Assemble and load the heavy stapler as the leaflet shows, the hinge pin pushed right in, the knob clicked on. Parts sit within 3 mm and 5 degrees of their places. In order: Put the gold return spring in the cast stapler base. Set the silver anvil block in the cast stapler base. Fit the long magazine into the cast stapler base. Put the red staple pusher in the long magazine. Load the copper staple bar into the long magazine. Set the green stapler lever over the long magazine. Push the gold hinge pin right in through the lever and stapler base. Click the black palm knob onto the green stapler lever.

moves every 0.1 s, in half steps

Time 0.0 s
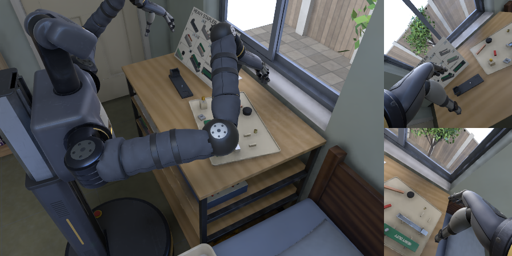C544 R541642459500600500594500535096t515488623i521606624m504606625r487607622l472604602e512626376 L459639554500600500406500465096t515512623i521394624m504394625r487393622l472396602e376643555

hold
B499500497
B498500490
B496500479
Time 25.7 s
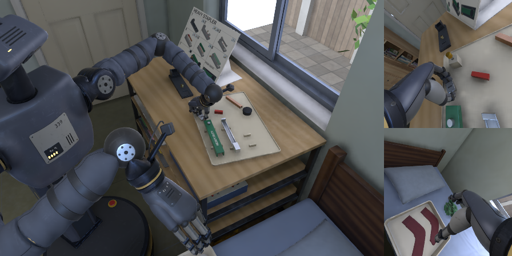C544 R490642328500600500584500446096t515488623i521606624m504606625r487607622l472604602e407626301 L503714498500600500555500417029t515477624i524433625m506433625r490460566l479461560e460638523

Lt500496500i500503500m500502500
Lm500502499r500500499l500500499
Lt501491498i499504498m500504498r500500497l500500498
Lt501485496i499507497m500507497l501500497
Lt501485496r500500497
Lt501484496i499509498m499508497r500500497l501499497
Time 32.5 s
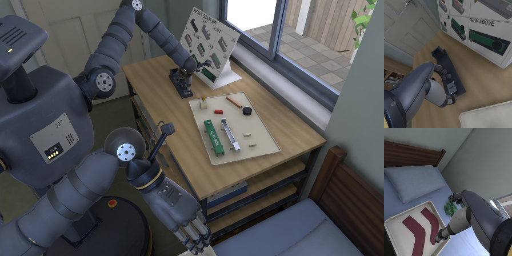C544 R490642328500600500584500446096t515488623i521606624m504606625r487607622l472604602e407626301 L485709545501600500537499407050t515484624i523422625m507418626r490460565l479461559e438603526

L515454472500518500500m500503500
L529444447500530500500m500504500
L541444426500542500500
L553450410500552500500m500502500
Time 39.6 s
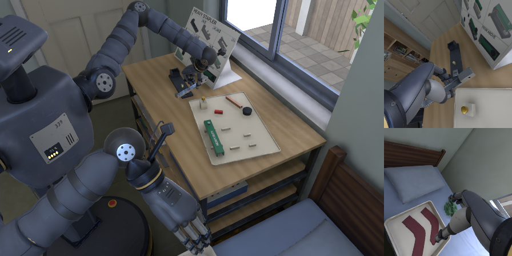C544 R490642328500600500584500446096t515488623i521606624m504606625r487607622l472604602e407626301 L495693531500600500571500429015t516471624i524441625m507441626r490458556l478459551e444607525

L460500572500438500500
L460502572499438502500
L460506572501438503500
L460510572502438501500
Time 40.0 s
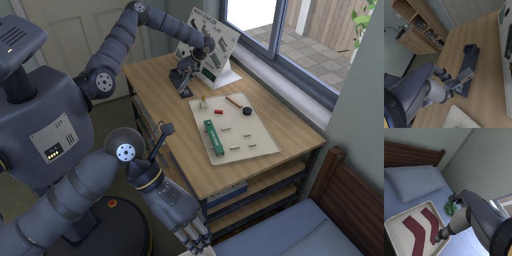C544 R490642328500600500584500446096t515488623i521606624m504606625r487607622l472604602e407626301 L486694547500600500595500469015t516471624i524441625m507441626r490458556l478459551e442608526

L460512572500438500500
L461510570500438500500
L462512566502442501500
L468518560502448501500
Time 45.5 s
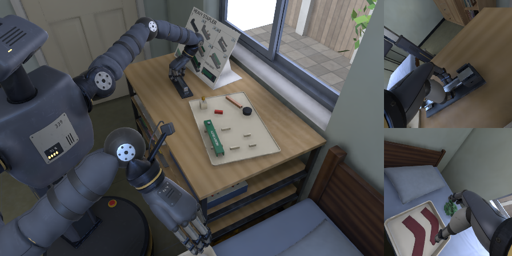C544 R490642328500600500584500446096t515488623i521606624m504606625r487607622l472604602e407626301 L474710570501600499594500533022t515475625i523437626m506438626r490457556l478459551e448624529

Lt500509500i500488500m500487500r500502506l501503503
Lt500505500r500501504l500502505
Lr500501503l500501503
Lr500501505l500500502
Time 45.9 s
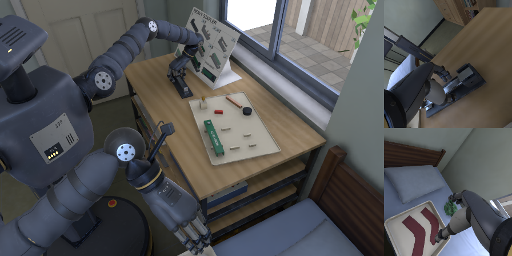C544 R490642328500600500584500446096t515488623i521606624m504606625r487607622l472604602e407626301 L473710569501600499594500533040t515481625i523426626m506426626r490459560l478461555e448624529

Lr500501505l501500502
hold
Lr500500502l501500502
Ll500500502
L500496500
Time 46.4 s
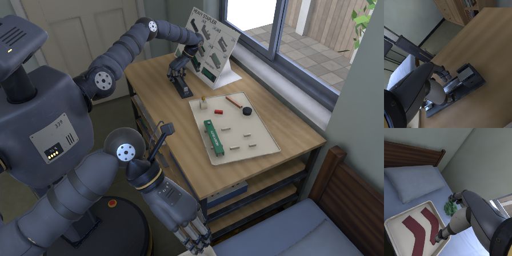C544 R490642328500600500584500446096t515488623i521606624m504606625r487607622l472604602e407626301 L473710569501600499594500533040t515481625i523426626m506426626r490460566l479461558e448624529

L500490500l500500502
L501480498500502500500
L503470493500506500500
L512462484500516500500
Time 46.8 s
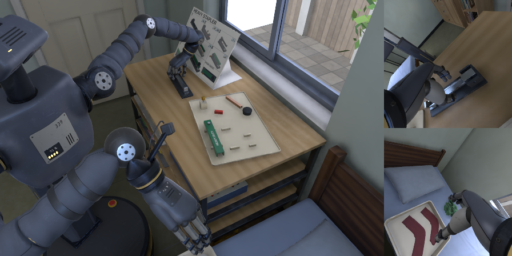C544 R490642328500600500584500446096t515488623i521606624m504606625r487607622l472604602e407626301 L474705569501600499596500530040t515481625i523426626m506426626r490460566l479461560e447622529

L522456471500528500500
L534458456500540500500
L541460444500552500500
L547466438500558500500
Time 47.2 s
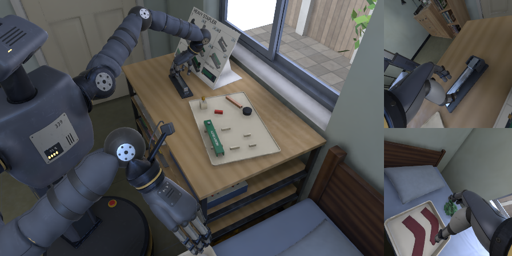C544 R490642328500600500584500446096t515488623i521606624m504606625r487607622l472604602e407626301 L481697560500600499600500502040t515481625i523426626m506426626r490460566l479461560e444613528

L549474437500560500500
L551484438500562500500
L551492438500562500500
L549498437500560500500
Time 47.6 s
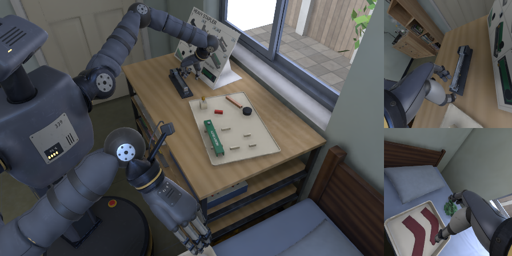C544 R490642328500600500584500446096t515488623i521606624m504606625r487607622l472604602e407626301 L493692545500600499588500452040t515481625i523426626m506426626r490460566l479461560e445609526

L548500434501560498500
L548502434501560498500e509512500
L549500437500560500500
L549502437498560499500
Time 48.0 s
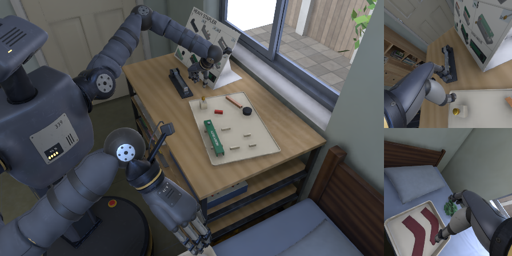C544 R490642328500600500584500446096t515488623i521606624m504606625r487607622l472604602e407626301 L504693531499600500558500418040t515481625i523426626m506426626r490460566l479461560e447611525

L549506437498560499500
L549512437501560498500
L549520437501560498500
L548528439500560500500
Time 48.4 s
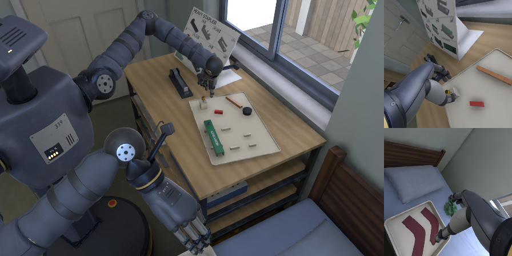C544 R490642328500600500584500446096t515488623i521606624m504606625r487607622l472604602e407626301 L513695519500600500522500402040t515481625i523426626m506426626r490460566l479461560e451616525

L545536441500558500500
L540538448499550497500
L529536461499538497500
L518530475500524500500
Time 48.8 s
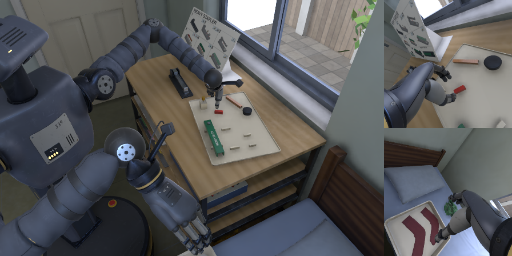C544 R490642328500600500584500446096t515488623i521606624m504606625r487607622l472604602e407626301 L522703508500600500484500401040t515481625i523426626m506426626r490460566l479461560e456624524

L508522488
L504512497499502497500
hold
L497500501500500500500
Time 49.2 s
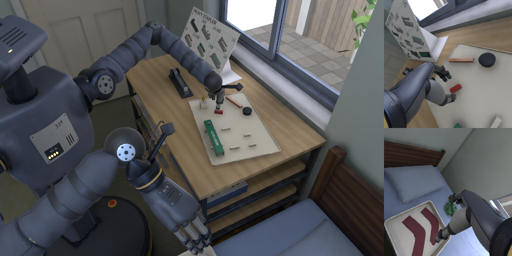C544 R490642328500600500584500446096t515488623i521606624m504606625r487607622l472604602e407626301 L523706507500600500480500402040t515481625i523426626m506426626r490460566l479461560e457626524

L498500499
L500500500
hold
hold
hold
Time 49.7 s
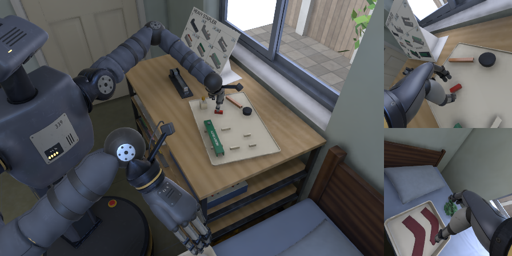C544 R490642328500600500584500446096t515488623i521606624m504606625r487607622l472604602e407626301 L523706507500600500480500402040t515481625i523426626m506426626r490460566l479461560e457627524

L500504500t500493500i500506500m500506500
L500508500
L500516500t500493500
L500522500t500494500i500506500m501506500
